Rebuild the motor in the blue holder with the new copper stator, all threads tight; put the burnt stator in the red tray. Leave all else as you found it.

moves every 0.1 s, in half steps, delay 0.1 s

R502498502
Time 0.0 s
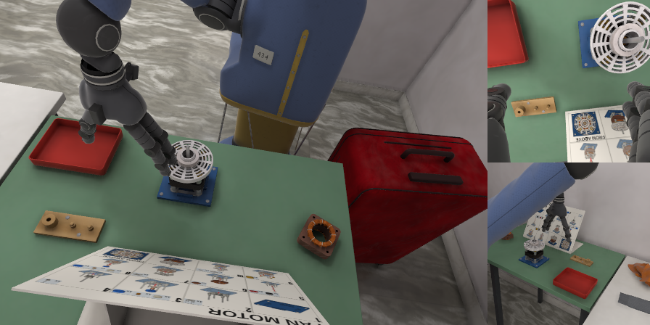C553 R453623347499600500595501470152t500408677i515590678m485590678e399517441

R502498502 B495500500
B484500500
B474500500
B474500500
B484500500
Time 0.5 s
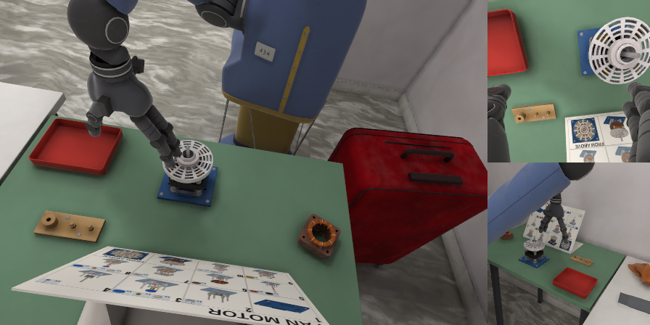C553 R455623355499600500595501470152t500408677i515590678m485590678e400517447

hold
hold
hold
hold
hold
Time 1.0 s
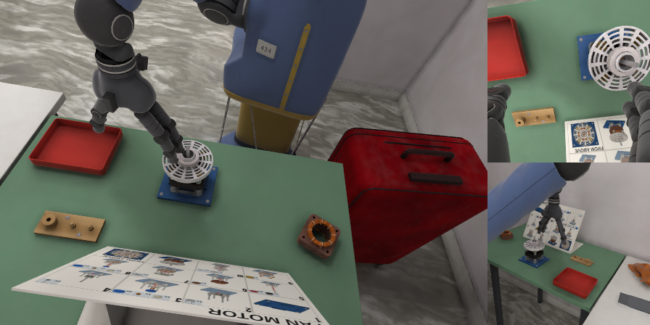C553 R456624356499600501595501470152t500408677i515590678m485590678e401518450

hold
hold
R516496501500488500500
R531492504500476498500
R542490505500468498500
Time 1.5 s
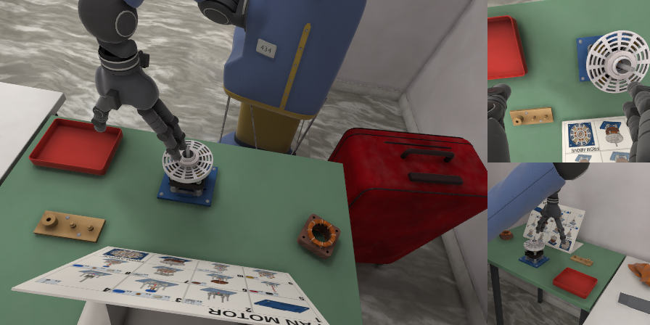C553 R458623357500600500597500475152t500408677i515590678m485590678e402517450

R544492507500464500500
R546492506500462500500e520486490
R548492504500462500500e520484490
R548492504500462500500e520486490
R546492504500462500500
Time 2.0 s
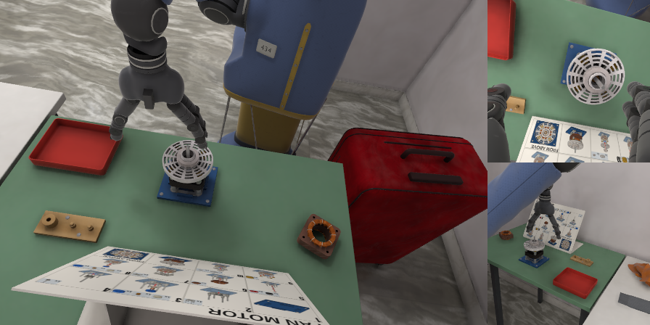C553 R469621358500600500600500509152t500408677i515590678m485590678e407513447

R546492504500462498500
R546490504500462498500
R544492505500464500500
R540492506498468500500e519488492
R528494504500480500500
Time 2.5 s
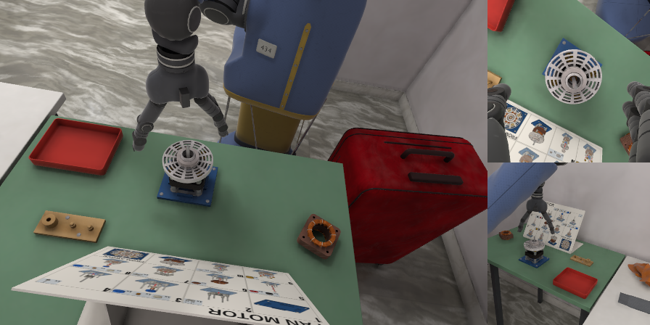C553 R480620358500600501591500541152t500408677i515590678m485590678e413510444

hold
hold
hold
hold
hold
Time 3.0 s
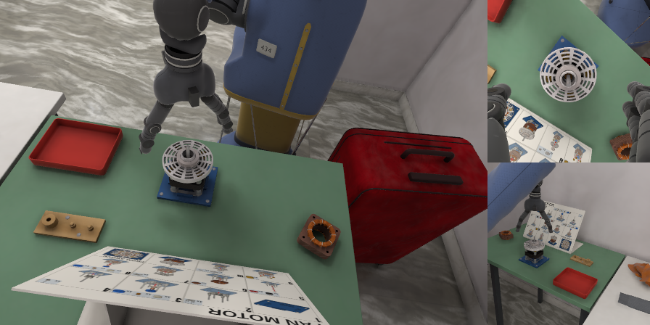C553 R483620359500600501588500547152t500408677i515590678m485590678e415509443

R504496501
R507494503
hold
hold
hold
R502512502t500505500i500495500m500495500
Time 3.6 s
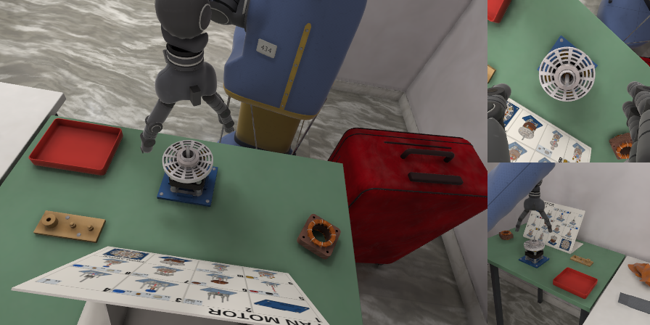C553 R483619359500600501588500547152t500408677i515590678m485590678e415508443

R500528502498500500500
R500550502t500504500i500496500m500496500
R498564502t500504500i500496500m500496500e480532476
R498562502t500504500e483530477
R500550502t500502501i500499501m500499501e486524481
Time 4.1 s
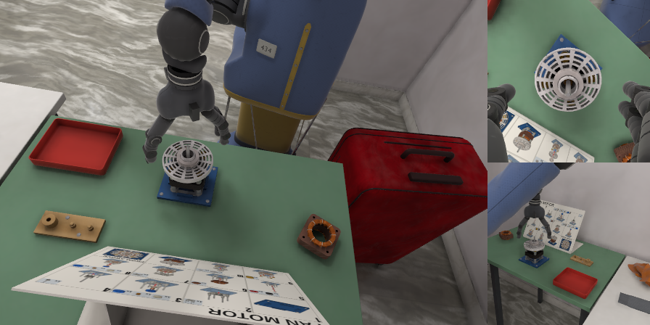C553 R482631359500600500588500547145t500415677i515583679m485583679e412513439

R503538503t500501499i500499499m500499499e486520484
R502532502t500502500i500498500m500498500e489520486
R502528502t500507502i500494501m500494501e489518488
R502524502t500502500i500499500m500499500e491516488
R502512502t500498499i500501499m500501499e492510493
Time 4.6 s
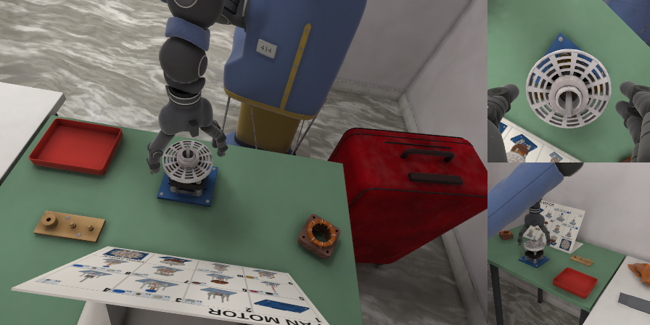C553 R482641359500600500588500547136t500420678i515579679m485579679e411518435

Ri500503499m500503499e494506499
R502498502
hold
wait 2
Rt500507500i500495500m500495500
hold
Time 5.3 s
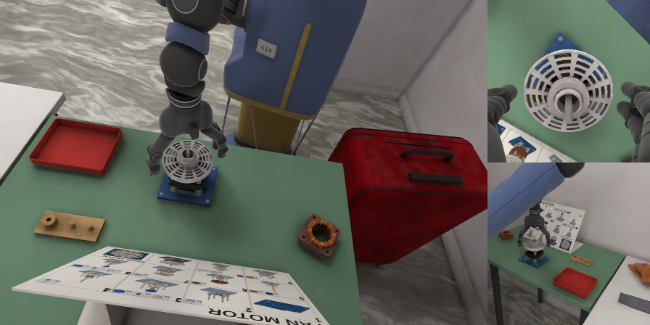C553 R482642359500600500588500547142t500417677i515581678m485581678e410518434

Ri500496500m500496500
Ri500496500m500496500
Ri500496500m500496500
Rt500501500i500496500m500496500
Rt500503500i500496500m500496500
Rt500503500i500495500m500495500
Rt500503500m500495500
Rt500503500i500495500m500495500
Rt500503500i500495500m500495500
Rt500498500i500499500m500501500
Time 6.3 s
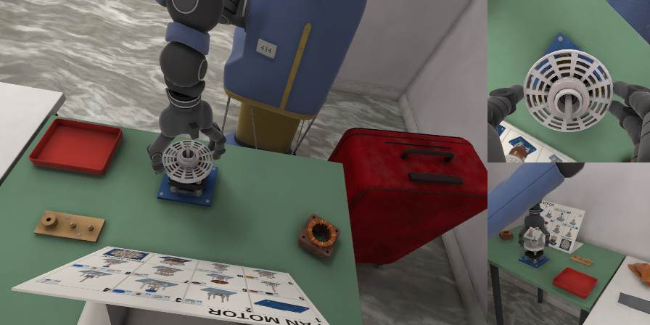C553 R482642359500600500588500547117t500428677i515567678m485568678e410518434

Rt500506501i500496501m500495501
Rt500514502i500490501m500489501
Rt500520501i500485501m500484501
Ri500485501
R502494502t500520500i500483500m500483500
R502490502
R502484502
R502480502
R502486502
hold
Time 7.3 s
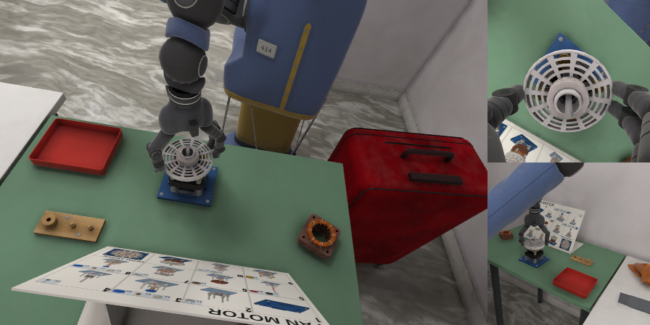C553 R482640359500600500588500547114t500430677i515565678m485566678e410518435

hold
hold
R504474501
R504450501e504482520
R504430499e510472528
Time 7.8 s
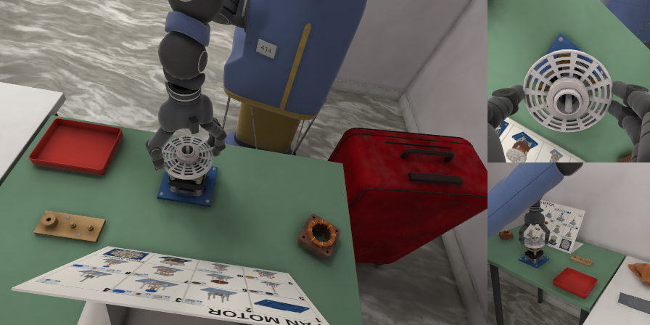C553 R482637359500600500588500547114t500430677i515565678m485566678e411517436

R507428496502500500500e515472523
R523440483e525476503
R541462471e536482478
R558484457e547490453
R569502448e552500438
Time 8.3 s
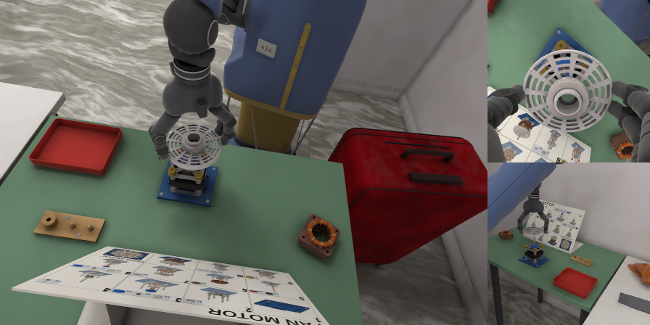C553 R488623354500600500588499547114t500429677i515565678m485566678e417510438

R569526448e548512428
R566546453e540524428
R559564459e533534425
R555578462e529542424
R550588465498500498500e525548425
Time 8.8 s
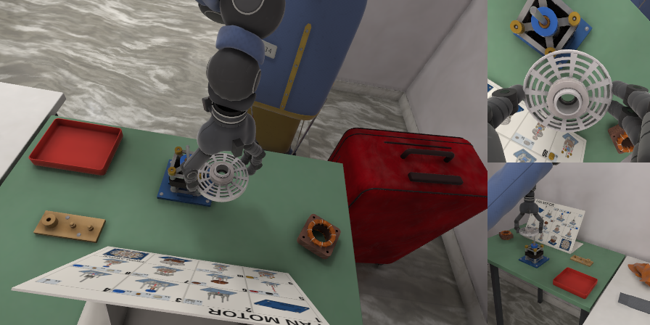C553 R504634341500600501588500547114t500429677i515565678m485566678e430513420

R544594468e521554428
R541594471e520556430
R537588474e519556437
R529574482e514548450
R517558492e505538464
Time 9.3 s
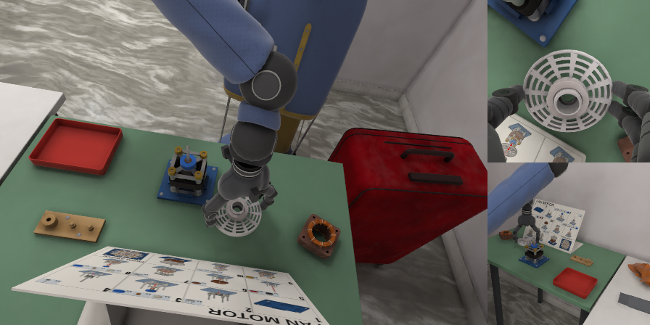C553 R515658333500600501588500547114t500429677i515565678m485566678e438525401

R508540498e497528478
R502528502e495522487
R500514502
hold
hold
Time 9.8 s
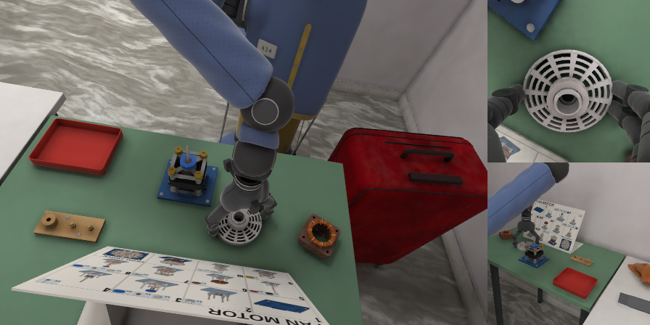C553 R516666332500600500588500547114t500429676i515565678m485566678e440531395

Rt500516502i500489501m500488501
Rt500500501i500506500m500506500
Rt500475494i500527495m500531494
Rt500459486i500540490m500540489
Rt500459483i500542484m500537486
Rt500476487i500528486m500524488
Rt500489492i500515491m500515491
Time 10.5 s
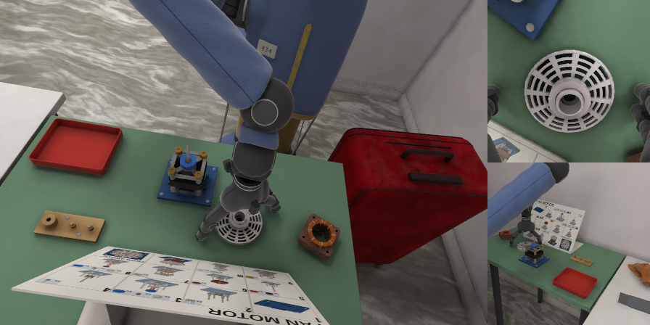C553 R516667332500600500588500547152t500393665i515603670m485603669e440531395

Ri500507495
Rt500497497m500504497
R502496502t500498498i500501499
R503482503t500499499
R502464508
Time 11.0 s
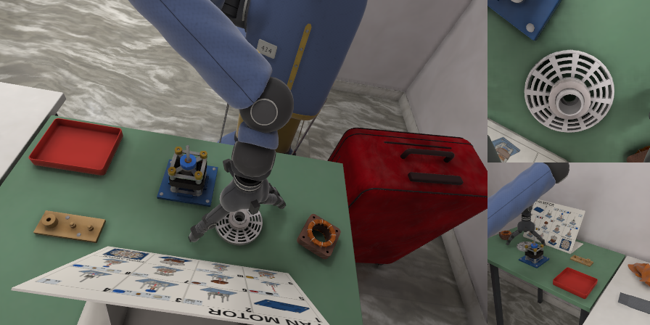C553 R516667332500600500588500547152t500381657i515619660m485618660e439531395

R499450523
R498444539
R498440558e479462545
R497438570e474458553
R496440577e471462555
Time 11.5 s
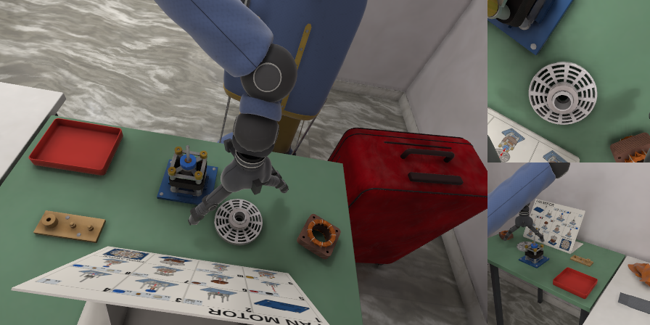C553 R515655340501600499588500547152t500381657i515619660m485618660e436524404

R495444573
R496458566
R497476562
R499496545
R500506527
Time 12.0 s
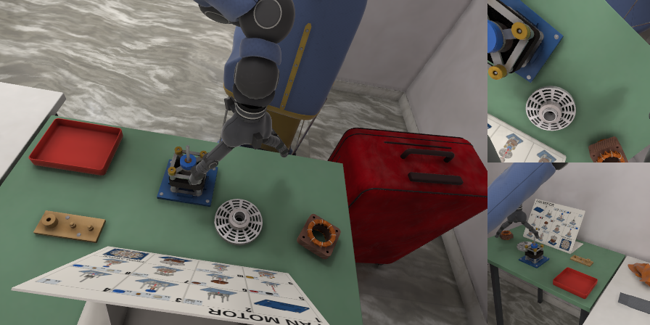C553 R514643358501600499588500547152t500381657i515619660m485618660e428516417

R503506512
hold
hold
hold
R520508518e509500494
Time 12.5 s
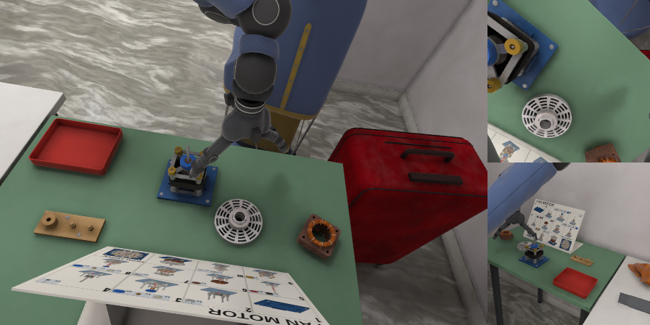C553 R514644361500600500588500547152t500381657i515619660m485618660e427517417

R534518534e516500486
R528520527
R511516512
R494512509t500502501
R482506512t500504503
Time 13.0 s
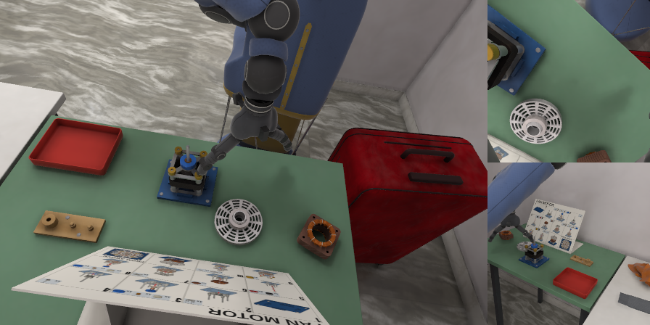C553 R518648366499600499588501547152t500378654i515619660m485618660e430516415

R475504505t500505504
R475504497t500505504
R481504486t500505504
R489504478t500505504
R503502475
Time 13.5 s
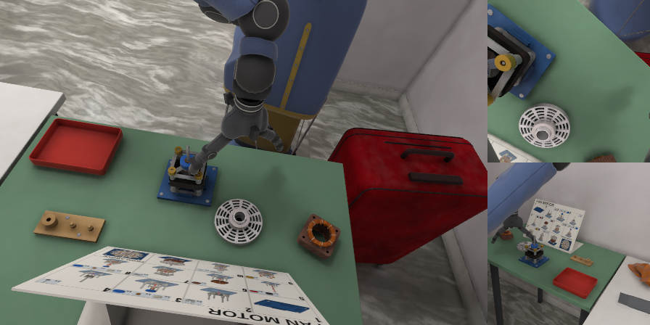C553 R512648365498600499588502547152t500379655i515619660m485618660e427517417

R515502476
R525502484t500506505e511506485
R529500494
R528500508
R523500520t500508507
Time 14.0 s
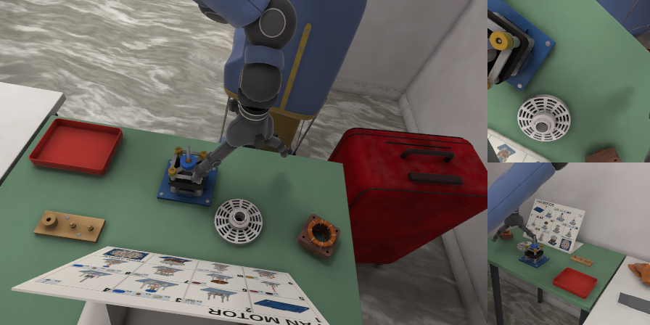C553 R516648361499600499588501547152t500378654i515619660m485618660e431517414

R512500528t500509507
R500500531t500509507
R487502527
R478504519
R473506508
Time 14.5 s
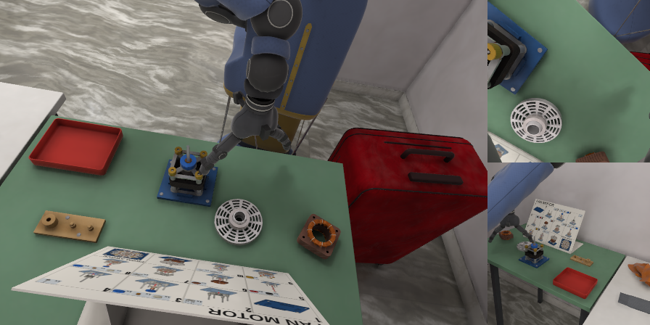C553 R518647366497600498587503549152t500384659i515619660m485618660e431516415

R472506496t500503502
R480506484t500502501e468520505
R489506476t500501501e477518499
R502506473t500501501
R513504475
